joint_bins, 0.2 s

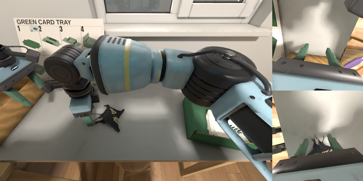R joints 132 -12 -90 76 97 -86 -17, 444 168 816, -3 8 -100, 97 26 0, 65. L joints 126 64 -70 111 98 -109 -47, 476 343 893, 0 -1 -100, -100 8 0, 59. Torso joints 251. Base. Head 0 46. Camera 241 0 1152, 70 0 -72, 0 -100 0

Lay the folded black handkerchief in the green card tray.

125 127 126 128 125 130 129 151 128 128 128 128 128 128 128 137 128 128 128 128 128 128
